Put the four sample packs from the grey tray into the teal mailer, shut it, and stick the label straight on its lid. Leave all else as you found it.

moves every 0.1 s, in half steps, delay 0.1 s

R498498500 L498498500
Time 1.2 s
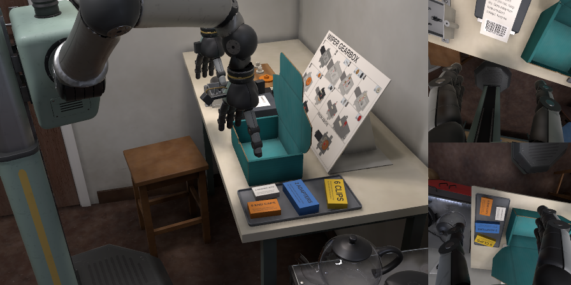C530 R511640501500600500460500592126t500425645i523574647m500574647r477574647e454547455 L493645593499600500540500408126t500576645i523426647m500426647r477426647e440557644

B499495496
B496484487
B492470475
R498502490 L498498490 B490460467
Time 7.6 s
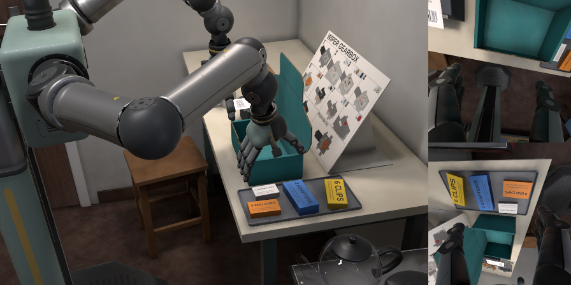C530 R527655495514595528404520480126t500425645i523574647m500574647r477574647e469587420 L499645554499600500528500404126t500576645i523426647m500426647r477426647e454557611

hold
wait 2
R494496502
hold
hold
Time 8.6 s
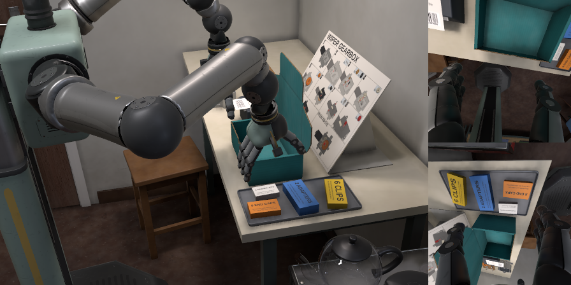C530 R528655495514595527404520479126t500426645i523572647m500572647r477572647e470587421 L499644555502600498525498403126t500574645i523428647m500428647r477428647e453556613

R524500505488500504500t500511500i500490500m500490500r500489500e531466541 L482456581481532473500t500489500i500510500m500510500r500510500e432482634
R534504507484500506500t500509500i500490500m500490500r500490500e542464557 L479450591479536467500t500490500i500511500m500511500r500511500
R542508505480500509500t500507500i500489500m500489500r500489500e548458573 L479450595479536467500t500492500i500511500m500511500r500511500
R544516503480500511500t500506500i500489500m500489500r500489500e548460583 L481450593479538467500t500494500i500511500m500511500r500511500
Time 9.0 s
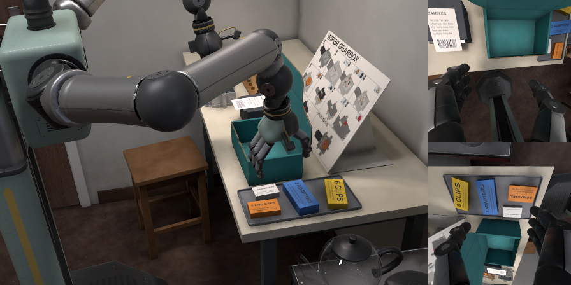C530 R534656496509598517403513477104t500438646i523560647m500560647r477559647e476580429 L496635572521596482499482402103t500562645i523441647m500441647r477441647e438551640

R546524503480500509500t500506499i500489499m500489499r500489499e546474585 L485450590477540465500t500494500i500511500m500511500r500511500
R538534501484500506500t500507499i500489499m500489499r500489499 L497452588475542463500t500494500i500511500m500511500r500511500
R530540501486498506500t500507499i500490500m500490500r500496500 L510454582473546459500t500493499i500511500m500511500r500511500
R520544501490500504500t500508499i500495500m500495500r500495500 L532464563473550457500t500492499i500511500m500511500r500511500
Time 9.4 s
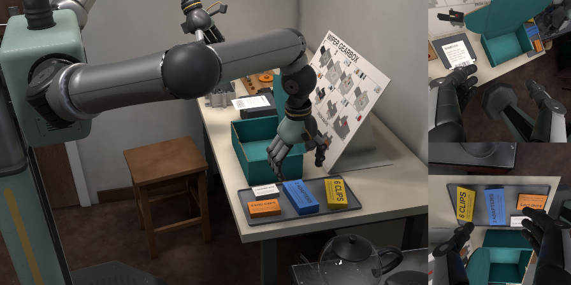C530 R544662496502600504403503476084t500444645i523546646m500546646r477546646e486575445 L495624591536582456463470412084t500556646i523454647m500454647r477454647e413561669

R512544502494500500500t500509499i500497500m500497500r500496500 L555474542473550457500t500491500i500512500m500512500r500512500
R506540498496500500500t500507500r500499500 L579484520473550455500t500490500i500512500m500512500r500512500
R502532498i500495500m500495500r500496500 L592490501473548457500t500490500i500512500m500512500r500512500
R500520498t500499500i500499500m500499500r500498500 L594496489475542461500t500490500i500512500m500512500r500512500e577516476
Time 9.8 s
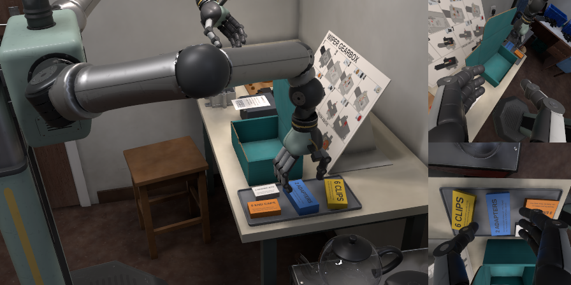C530 R546671496500600500403500475072t500452645i523542646m500542646r477543646e490578452 L509618598538557427425473440062t500547645i523467647m500467647r477467647e405577678

R498512498t500502500 L590500485477538463500t500490500i500507500m500507500r500507500e589498459
Rt500503500i500499500m500499500r500498500 L586500484477536465500t500489500i500506500m500506500r500506500e603512449
Rt500513500i500495500m500495500r500494500 L588500482477536467500t500488500i500504500m500504500r500504500e614552441
Rt500503500i500501500m500501500r500501500 L578502484481532471500t500488500e612570437
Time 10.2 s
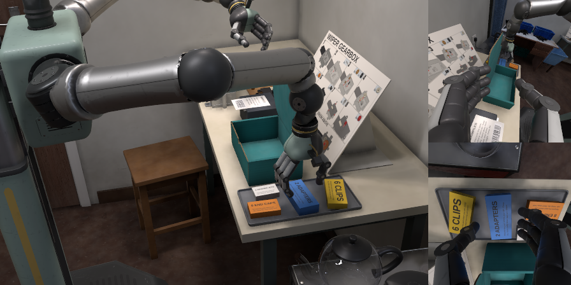C530 R546674496500600500403500475069t500454645i523540646m500540646r477541646e491580453 L529618596525534409406488469042t500536645i523476647m500476647r477476647e423579670

Rt500501500r500501500 L556504486485522478500t500494500e584564444
Rr500503500 L530500489492512486500t500493498i500505499m500505499r500505499
L508496494496504494500t500498500i500501500m500501500r500501500
Lt500495500
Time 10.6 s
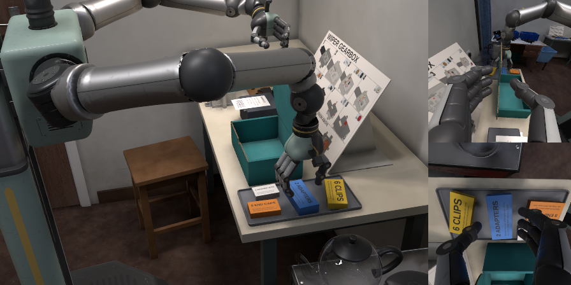C530 R547674496500600500403500475066t500458645i523541646m500541646r477541646e491580452 L540619593515523404401500484029t500527645i523480647m500480647r477480647e441590659

Lt500493498i500502499m500502499r500502499
Lt500499500i500499500m500499500r500499500
Lt500498500
Lt500501501
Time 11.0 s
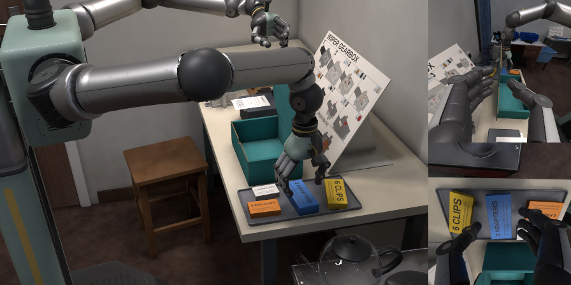C530 R546674496500600500403500475067t500457645i523541646m500541646r477541646e491580452 L539618593516523404401500484024t500522644i523481646m500481646r477481646e441591659

R498500498 L496496496
hold
hold
hold
R498508500 L496498500
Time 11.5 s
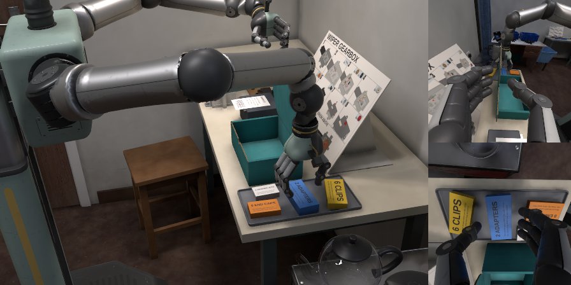C530 R546674496500600500403500475067t500457645i523541646m500541646r477541646e491580452 L539618593516523404401500484026t500523645i523480647m500480647r477480647e441591659

R498518500
R498532500
R498540500
R498536500
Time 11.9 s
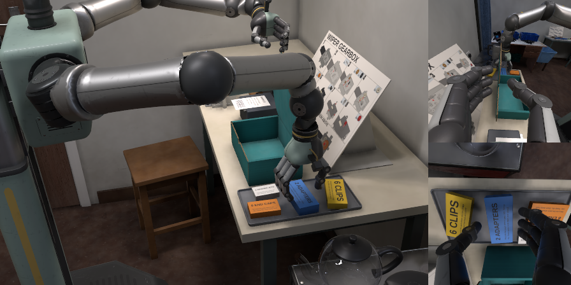C530 R547677496500600500403500475067t500457645i523541646m500541646r477541646e491582453 L539618593516523404401500484026t500523645i523480647m500480647r477480647e441591659

R496524500
R496510500 L496498500
hold
R498498500
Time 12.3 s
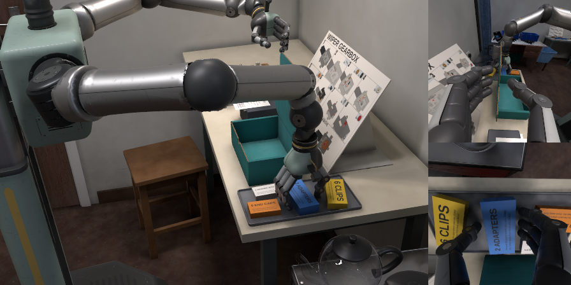C530 R546684496500600500403500475067t500457645i523541646m500541646r477541646e492585453 L539618593516523404401500484026t500523645i523480647m500480647r477480647e441591659

hold
Rt500502500i500498500m500498500r500498500
R498500500t500505500i500495500m500495500r500495500
Rt500509500i500491500m500491500r500491500
Rt500503500i500499500m500499500r500499500
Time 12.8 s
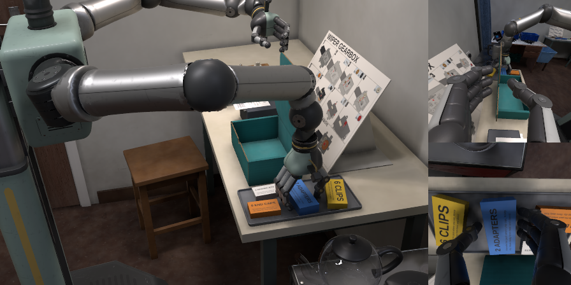C530 R547685496500600500403500476062t500459645i523539646m500539646r477539646e492585453 L539618593516523404401500484026t500523645i523480647m500480647r477480647e441591659

Rt500508499i500496500m500496500r500496500
Rt500501500i500499500m500499500r500499500
R498496500t500504500i500495500m500495500r500495500
R498482500500502500500t500503500i500495500m500495500r500495500
R498464500i500499500m500499500r500499500
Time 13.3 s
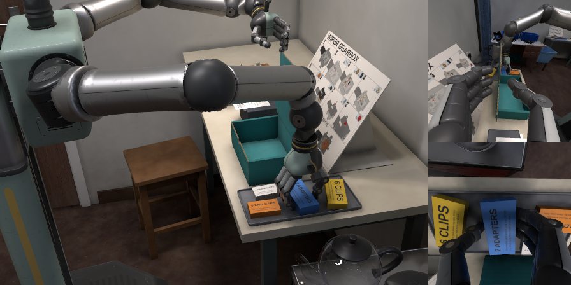C530 R547685496500600500403500476052t500465645i523535646m500535646r477534646e492585453 L539618593516523404401500484026t500523645i523480647m500480647r477480647e441591659

R498436500500508500500t500513497i500495499m500495499r500495499
R494412500500518500500t500523494i500490498m500490498r500490498e490460500
R480408503500532500500t500525492i500488497m500487497r500487497e484452494
R462424505500546500500t500523493i500486497m500486497r500486497e482452493
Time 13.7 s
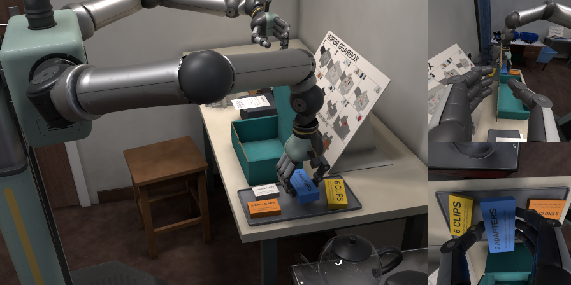C530 R546672496500600500402500483047t500468644i523533646m500533646r477533646e490579452 L539618593516523404401500484026t500523645i523480647m500480647r477480647e441591659

R450452511500556500500t500520495i500487498m500487498r500487498e480458489
R442480518500560500500t500518495i500489498m500488498r500488498e488478490
R445494536500562502500t500516496m500490498r500489498e498492502
R455498553500560502500t500515496i500491498r500491498e507488526
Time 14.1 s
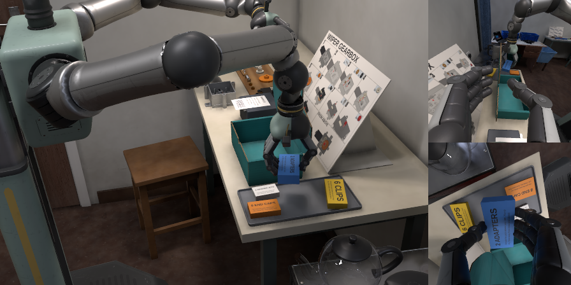C530 R537661499501600500402501522046t500468644i523532646m500532646r477532646e485571448 L539618593516522404401500484026t500523645i523480647m500480647r477480647e441591659

R466498577500558500500t500514497i500492499m500492499e517488550
R475498595500558500500r500492499e526496567
R481500603500556500500t500513497e526494583
R487500604500554500500i500493499e523490593
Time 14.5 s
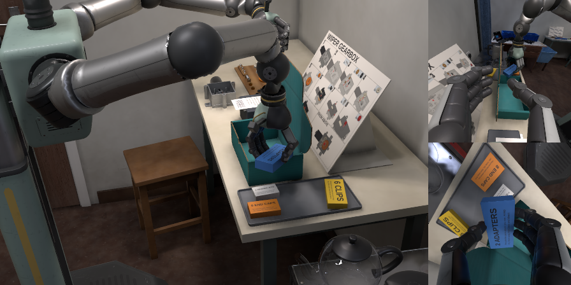C530 R529661514500600500421500562047t500468645i523532646m500532646r477532646e488569456 L539618593516523404401500484026t500523645i523480647m500480647r477480647e441591659

R489498604500554500500m500493499e521498593
R489498604500552500500r500493499e519508594
R489502604502552500500e513508596
R489510602502550500500e507508598
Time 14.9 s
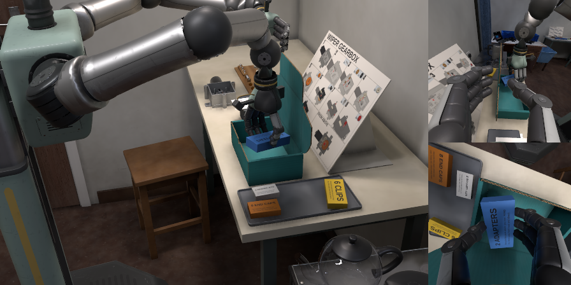C530 R527661537500600499452501588047t500468645i523532646m500532647r477532647e493568476 L539618593516522404401500484026t500523645i523480647m500480647r477480647e441591659

R490536584500542498500e508526584
R492566560500530498500t500512498e514550564
R497584530502516500500e515558538
R498586506502506500500e515560518
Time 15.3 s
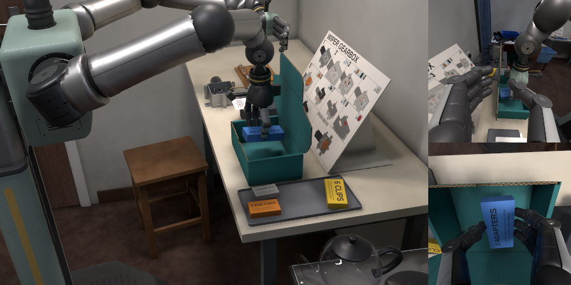C530 R526669556500600499482501598047t500468645i523532646m500532647r477532647e495573493 L539618593516522404401500484026t500523645i523480647m500480647r477480647e441591659

R498566496e512552504
R498542496e508536502
R500518496e504518502
Re502512502
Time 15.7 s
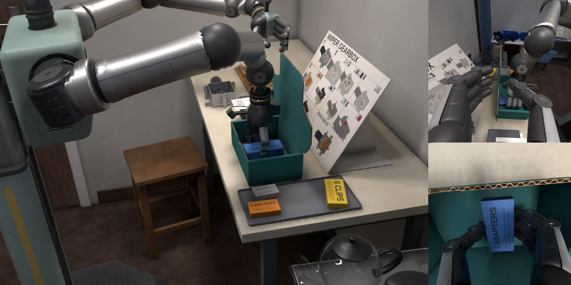C530 R526683558500600500485500599047t500467645i523532646m500532646r477532647e497582495 L539618593516522404401500484026t500523645i523480647m500480647r477480647e441591659

hold
hold
R498510496t500509498i500496499m500496499r500496499
R498508496t500503500i500499500m500499500r500498500
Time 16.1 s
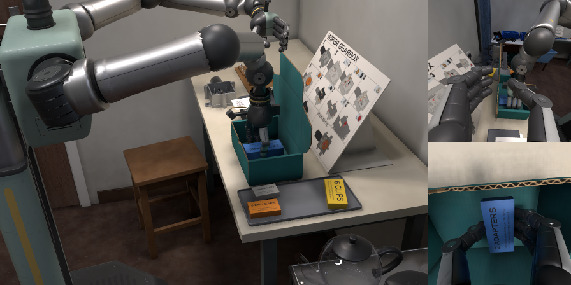C530 R526683558500600500485500599047t500467645i523532646m500532646r477532646e497583495 L539618593516522404401500484026t500523645i523480647m500480647r477480647e441591659

Rt500499500i500501500m500501500r500501500
R498504496
R498486496t500499500i500501500m500501500r500501500
R498460496i500501500m500501500r500501500
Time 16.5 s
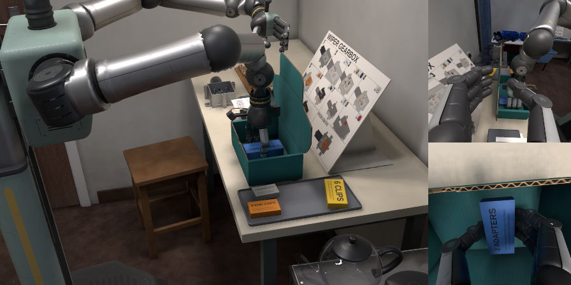C530 R526684558500600500484500599050t500465645i523533646m500533646r477533647e497583495 L539618593516522404401500484026t500523645i523480647m500480647r477480647e441591659

R498428498t500497500i500503500m500503500r500503500
R498406492500496500500t500495500i500504500m500504500r500504500
R505408466500484500500i500504500e485442472
R512430436500472500500t500497500i500502500e485448450
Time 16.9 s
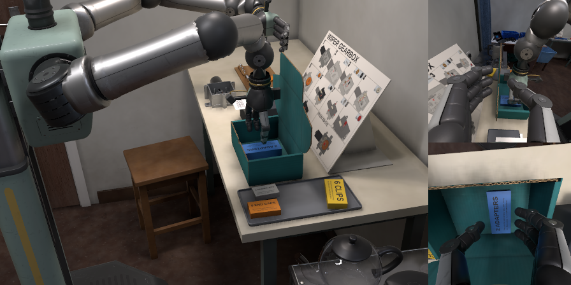C530 R526668556500600500482500598056t500463645i523536646m500536646r477536647e496576493 L539618593516522404401500484026t500523645i523480647m500480647r477480647e441591659

R517458407500460500500
R519486393500452502500
R521498389500448502500
R521500391500448500500
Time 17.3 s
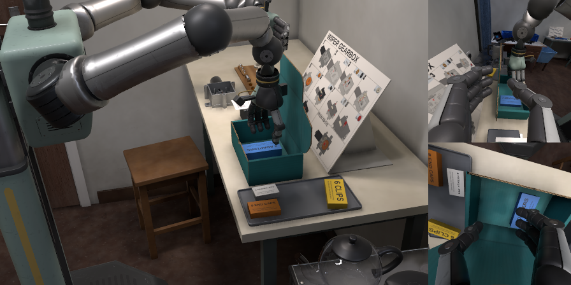C530 R530661536500600501452500588059t500461645i523537646m500537646r477537646e492567477 L539618593516522404401500484026t500523645i523480647m500480647r477480647e441591659

R521498389498448500500e482488432
R521498391498450500500e480488441
R525498393500448500500e480492447
R535498397500448500500e485500458
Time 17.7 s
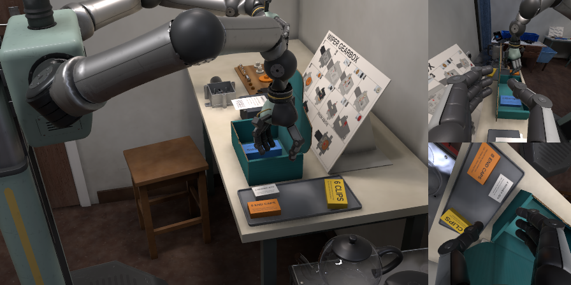C530 R535661512500600500422500563059t500461645i523537646m500537646r477537646e488565461 L539618593516522404401500484026t500523645i523480647m500480647r477480647e441591659

R560498416500448500500e502516486
R580500436498450500500e517520522
R597504465498458500500e534528561
R604510491500466498500e542540587
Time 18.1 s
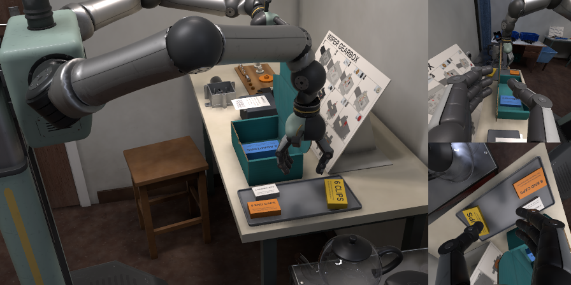C530 R549661495499600500405499530059t500461645i523537646m500537646r477537646e487567456 L539618593516523404401500484026t500523645i523480647m500480647r477480647e441591659

R592534503500474498500e545562595
R568556506498482498500e538576587
R538560505498490498500
R512546504500496498500
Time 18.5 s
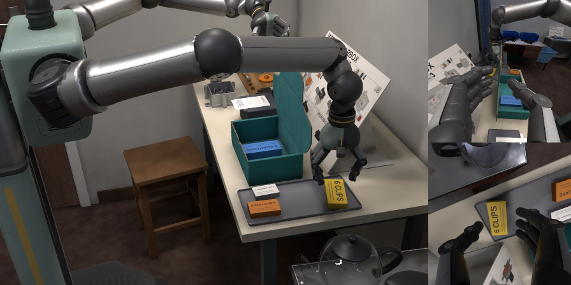C530 R567668495499600500401499514059t500461645i523537646m500537646r477537646e496578473 L539618593516522404401500484026t500523645i523480647m500480647r477480647e441591659

R498522500
hold
R496498502
hold
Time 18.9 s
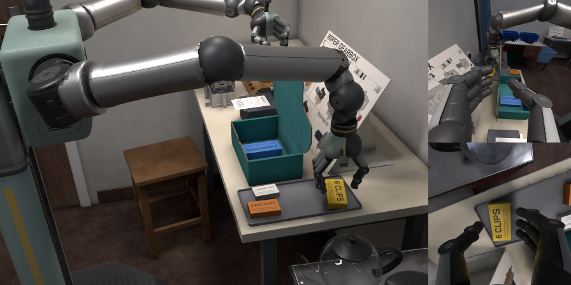C530 R568674495500600500401500512059t500461645i523537646m500537646r477537646e497583475 L539618593516523404401500484026t500523645i523480647m500480647r477480647e441591659

hold
hold
hold
R494498498
hold
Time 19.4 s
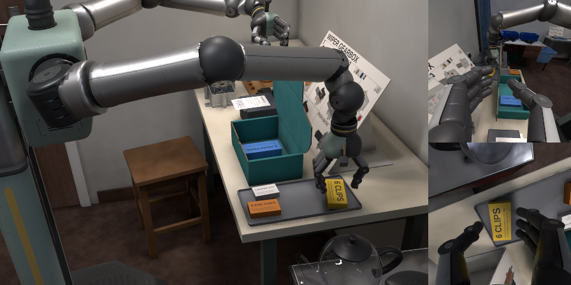C530 R569674495500600500401500512059t500461645i523537646m500537646r477537646e497583475 L539618593516523404401500484026t500523645i523480647m500480647r477480647e441591659

hold
hold
R498508500
R496518500
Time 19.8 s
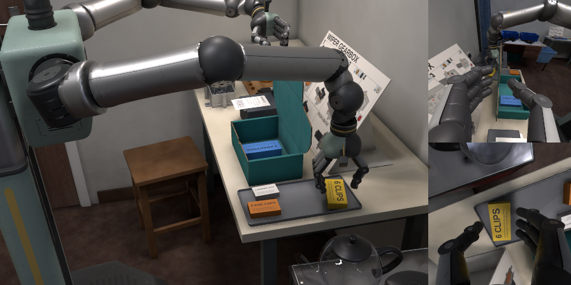C530 R568675495500600500401500512059t500461645i523537646m500537646r477537646e497583475 L539618593516523404401500484026t500523645i523480647m500480647r477480647e441591659

R496532500
R496540500e508542510
R496536500e508544508
R496526498
